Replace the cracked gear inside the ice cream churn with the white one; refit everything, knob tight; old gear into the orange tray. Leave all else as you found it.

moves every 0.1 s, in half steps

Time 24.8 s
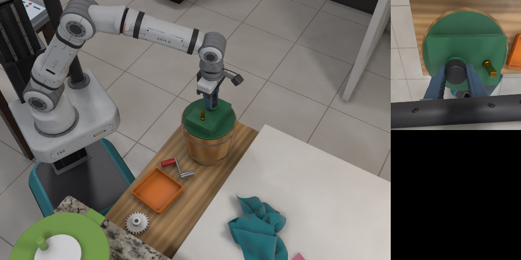C553 R512768477500600500451500413035e421695494

R500500500
hold
R500500500500530500500
R500498498500576500500
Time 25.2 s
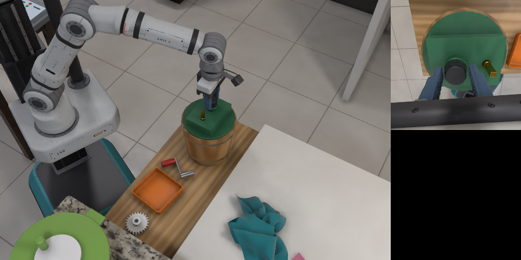C553 R512769477500600500445500416040e421695494

R500498498500610500500
R500498500500620500500
R500500500500620502500
R500500500500620502500
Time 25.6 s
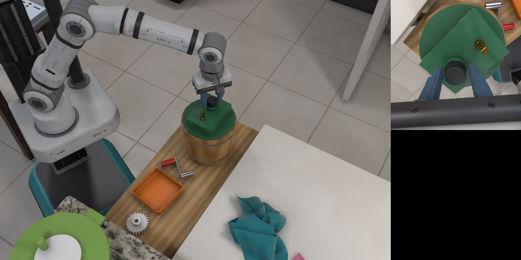C553 R512768477500600500402500480040e421695494

R500500500500622500500
R500500500500622500500
R500500500500622500500
R500500500500622502500
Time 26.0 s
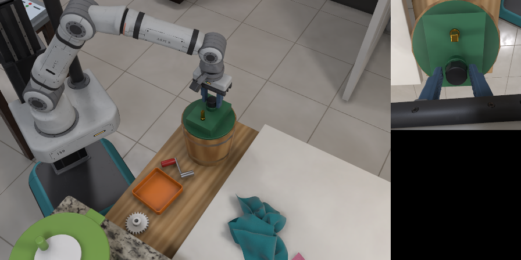C553 R512768477501600501420500560040e421695493

R500500500500620502500
R500498500500620500500
R500500500500622500500
R498500500500622500500
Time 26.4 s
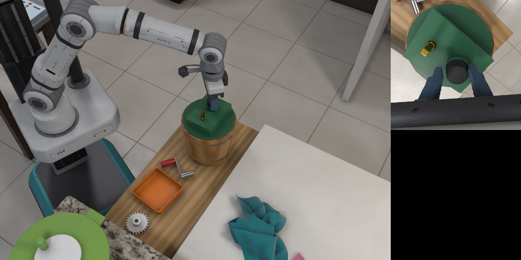C553 R512768477501600500492500600040e421695493

R500500500500622502500
R500500500500620502500
R500500500500620500500
R498500502500620500500
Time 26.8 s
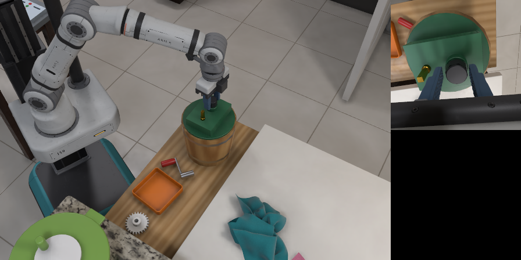C553 R512769477500600500569500572040e422695493

R500498500500622500500
R500498500500622500500
R500500500500622500500
R500500500500622500500
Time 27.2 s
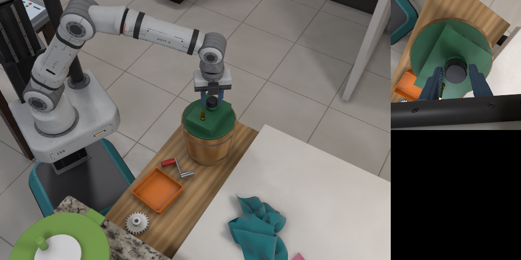C553 R512768477500600500600500495040e421695493

R500500500500620502500
R500500500500620502500
R500500500500622500500
R500500500498622500500
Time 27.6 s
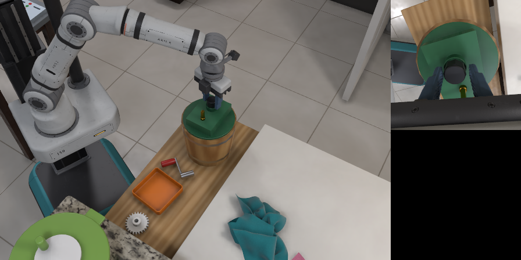C553 R512768477500600501563500422040e422695493

R500498500498592500500
R500500502500546500500
hold
R498500500
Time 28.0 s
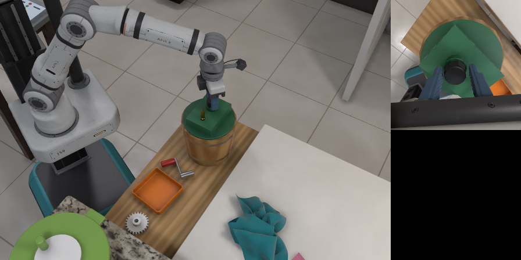C553 R512769477500600500526500403040e422695493

hold
hold
R500500500500500500460
hold
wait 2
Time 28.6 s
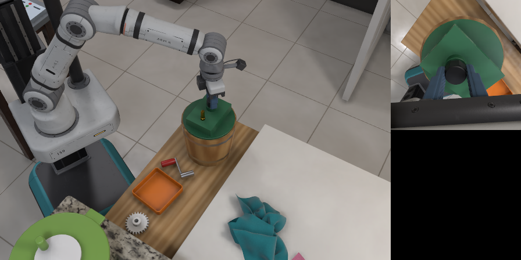C553 R512769477500600501526501403031e421695494

hold
hold
hold
R500498498500470500500
R500498498500426500500
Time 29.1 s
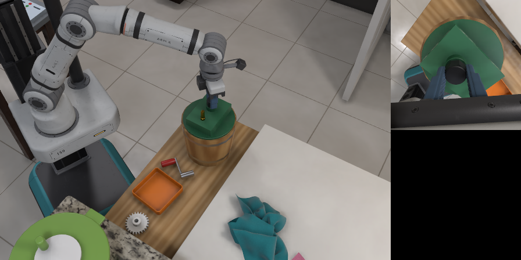C553 R512769477500600501532501405030e421695494

R500498498500392500500
R500498498500378500500
R500498498500376498500
R500498498500378498500
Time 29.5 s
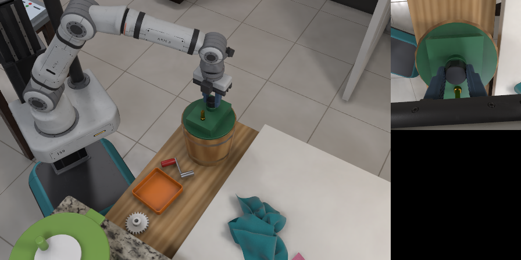C553 R512768477500600500590500456030e422695494

R500498498500378500500
R500498498500378500500
R500498498500378498500
R500498498502378498500
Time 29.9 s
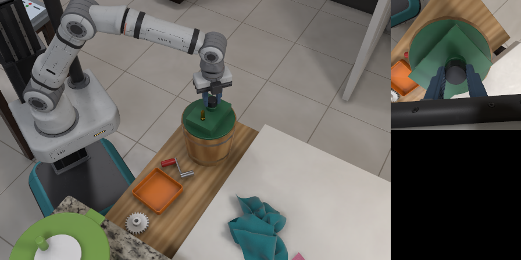C553 R512768477500600500592500538030e422695494

R500498498502378500500
R500498498502378500500
R498498498502378500500
R498498498502380500500
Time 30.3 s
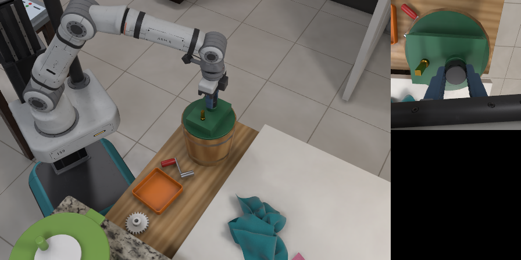C553 R512768477500600500532500595030e422695494

R498498498502380500500
R498498498502378500500
R498498498502378500500
R498498496502378500500
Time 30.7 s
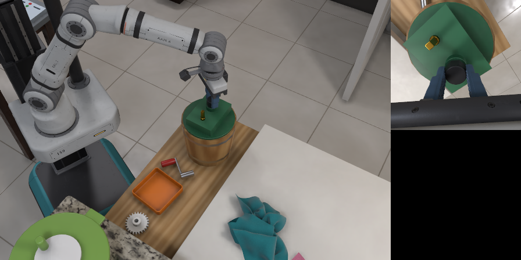C553 R512768478500600500451501587030e421695494

R498498496502378500500
R498498496502378500500
R498498496502378500500
R500498496502378500500
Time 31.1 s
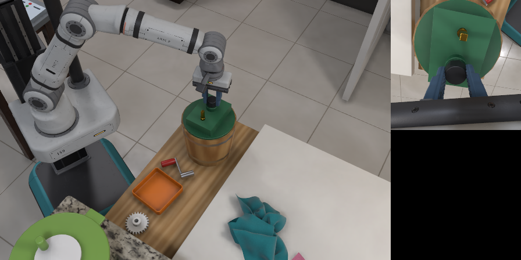C553 R512768478501600500402501521030e421695494

R500498496500380502500
R500498496500380500500
R500498496500378500500
R500498496500378500500
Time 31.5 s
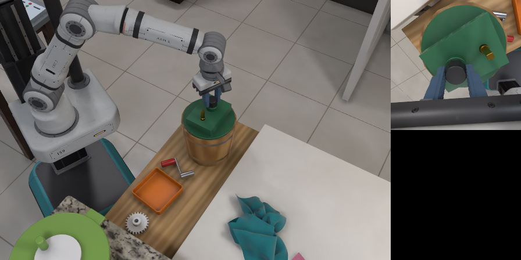C553 R512768478501600500419501441030e421695494

R500498496500408500500
R500498496500454500500
hold
hold
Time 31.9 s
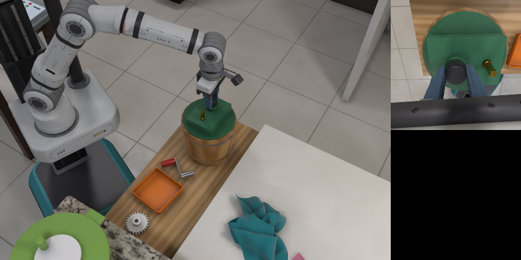C553 R512768478500600500450501413030e421695494

R500500500500500500500
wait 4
R500500500500500500514
R500500500500500500510
hold
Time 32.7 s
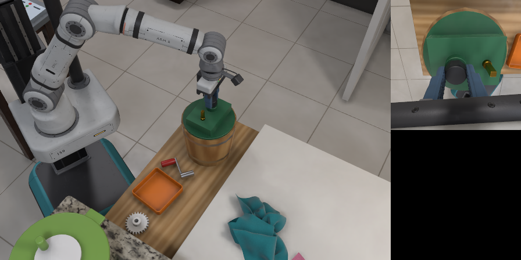C553 R512768478501600500451501413035e421695494

hold
R500498498500522500500
R500498498500566502500
R500498498500604502500
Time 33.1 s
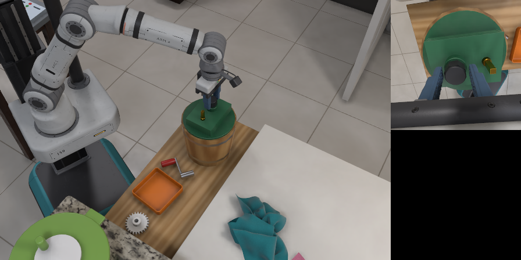C553 R512768477500600500435500424040e421695494

R500500498500618500500
R500500500500620500500
R500500500500622500500
R500500500500622502500
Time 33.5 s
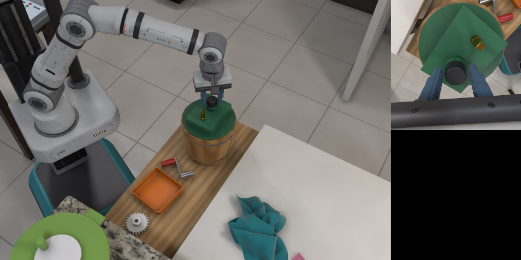C553 R512768477500600501400500497040e421695493

R500500500500622502500
R500500500500620500500
R500500500498620500500
R498498500498622502500
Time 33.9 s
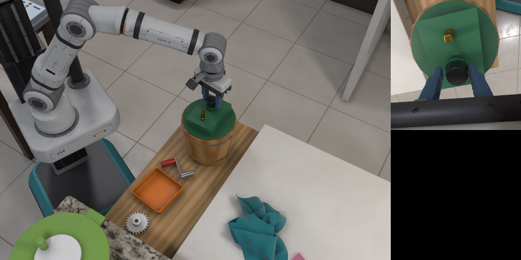C553 R512768477500600500431500573040e421695493

R500498502500622502500
R500500500500622500500
R500500500500620500500
R500500500500620500500
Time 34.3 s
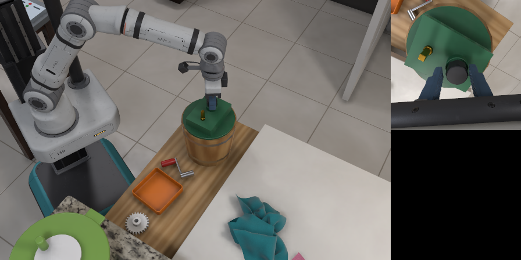C553 R512768477500600500509500600040e422695494

R500500500500622500500
R500500500500622500500
R498498500500622500500
R500500500500620500500
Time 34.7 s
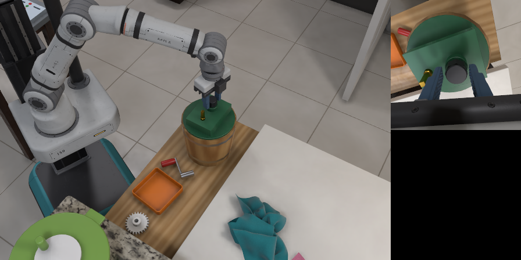C553 R512768477500600500581500559040e421695493

R500500500500620500500
R500500500500622500500
R500498500500622500500
R500498500500622500500
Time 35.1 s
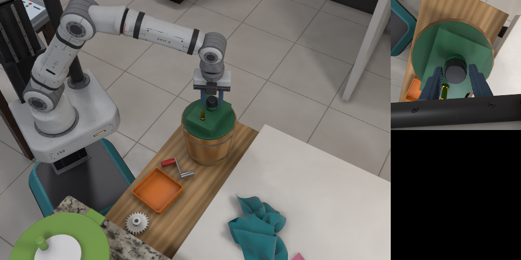C553 R512768477500600500599500489040e421695493

R500500500500620500500
R500500500500620502500
R500500500500622502500
R500500500500600500500
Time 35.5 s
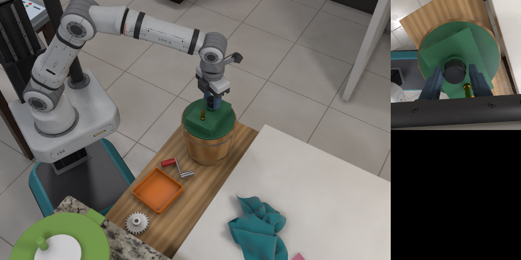C553 R512768477500600501549501413040e422695493

R500500500498556500500
hold
R500500502500502500500
hold
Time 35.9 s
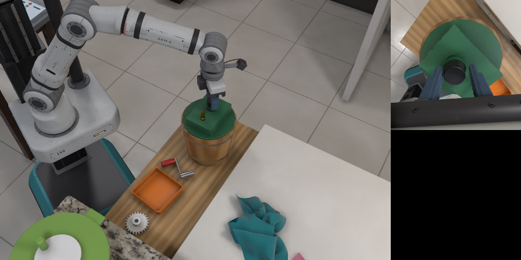C553 R512768477500600500526500403040e422695494

R498498500500500500460
hold
R500500500
hold
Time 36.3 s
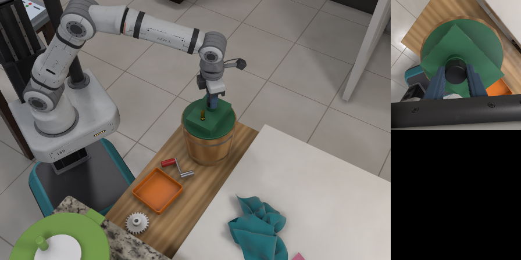C553 R512768477500600500526500403031e422695494

R500500498500494500500
R500500498500456498500
R500500498500412498500
R500500498500386500500
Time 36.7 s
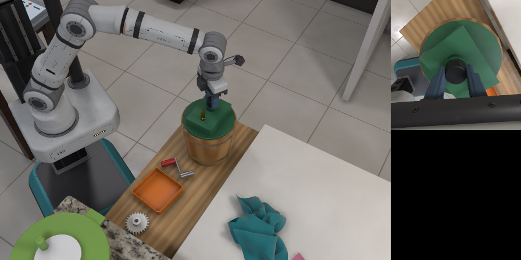C553 R512768477500600500552500415030e421695494

R500500498500378500500
R500500498502378500500
R500500498502378500500
R500500498502378500500
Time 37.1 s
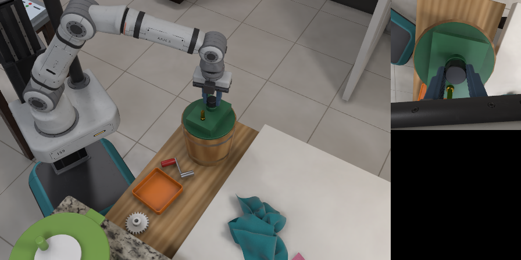C553 R512768477500600500598500482030e422695494

R500500498502378500500
R500500498502380500500
R500500498502380500500
R500500498502378500500
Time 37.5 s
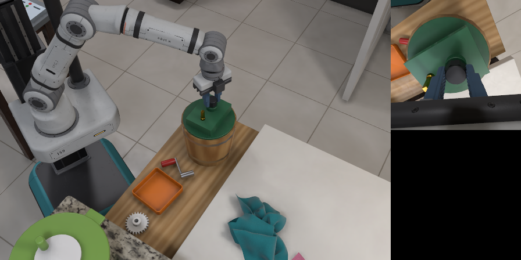C553 R512768477500600500579500562030e421695494

R500500498502378500500
R498500498502378500500
R498500498502378500500
R498500498502378500500
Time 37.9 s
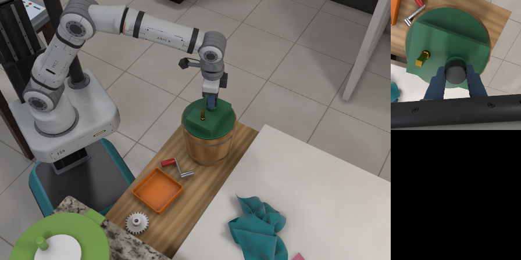C553 R512768477501600500506500600030e421695494

R498500498502380502500
R498500496502380502500
R498500496502378500500
R498500496500378500500
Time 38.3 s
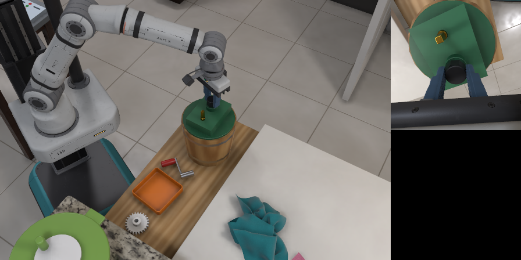C553 R512768478501600500429500571030e421695494

R498500496500378502500
R498500496500378500500
R500500496500378500500
R500500496500380500500
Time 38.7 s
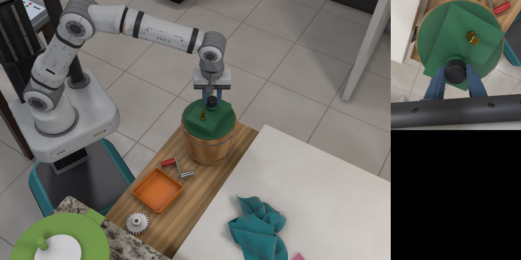C553 R512768478501600500400501493030e421695494

R500500496500380500500
R500500496500378500500
R500500496500384500500
R500500496500422500500
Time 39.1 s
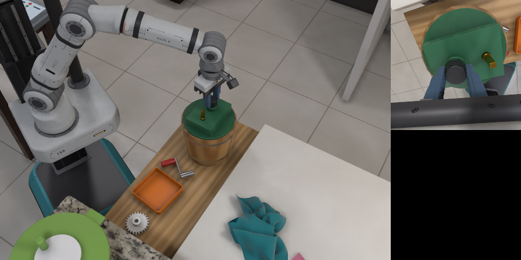C553 R512768478500600500438501422030e421695494

R500500496500466500500
hold
hold
R500500500500500500500
hold
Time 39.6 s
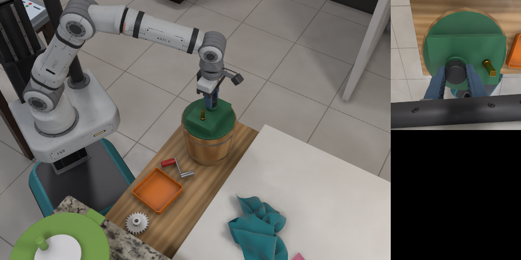C553 R512768478500600500451501413030e421695494

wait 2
R500500498500500500514
R500500498500500500510
hold
R500500500
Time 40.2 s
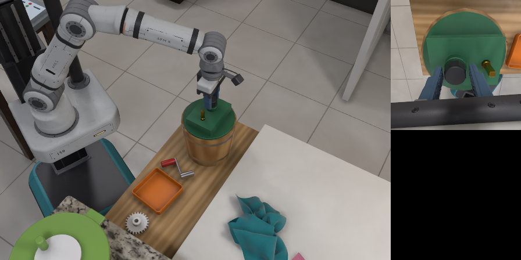C553 R512768477500600500451501413040e421695494

R500500502500502500500
R500500500500534500500
R500500498500580500500
R500498498500612500500
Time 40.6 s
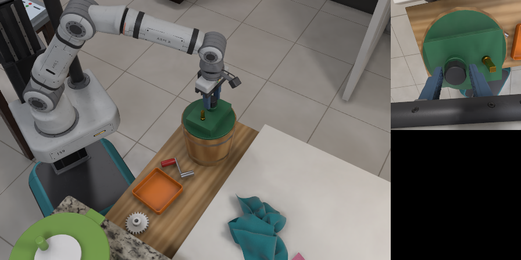C553 R512768477500600500438501421040e421695494

R500498500500622502500
R500498500500624502500
R500500500500624500500
R500500500498622500500
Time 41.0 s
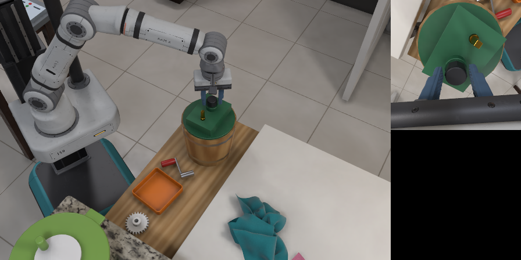C553 R512768477500600501400500505040e421695493

R500500500500622500500
R500500500500622502500
R500500500500624502500
R500500500500624500500
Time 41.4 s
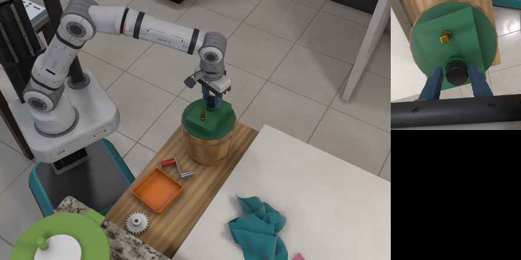C553 R512768477500600500438500579040e422695493

R500500500500624500500
R498498500500622500500
R500500500500622502500
R500500502500622500500
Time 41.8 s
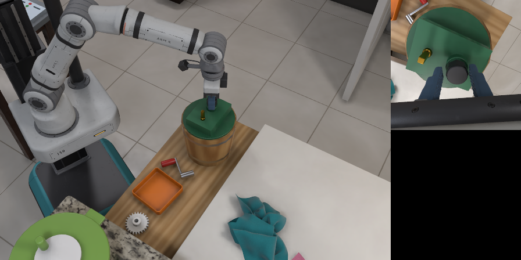C553 R512768477500600500519500598040e421695493

R500500500500624500500
R500498500500624500500
R500500500500622502500
R500500500500622500500
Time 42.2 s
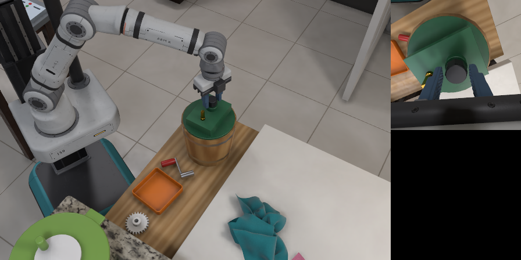C553 R512768477500600500581500559040e422695493

R500500500500622500500
R500498500500622500500
R500500500500622502500
R500500500500590500500
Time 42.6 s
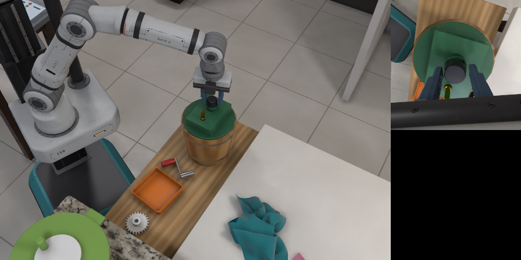C553 R512768477500600501595500468040e422695493

R500500500500544500500
hold
hold
hold
R498500500498498500460
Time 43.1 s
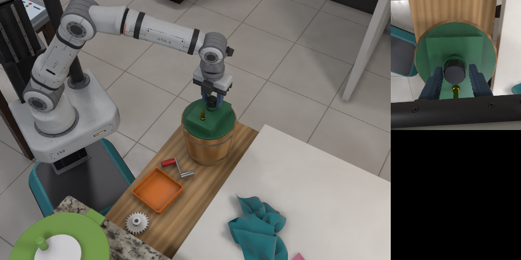C553 R512768477500600501587500450040e422695493

hold
R500498502500500500500
hold
R502498500
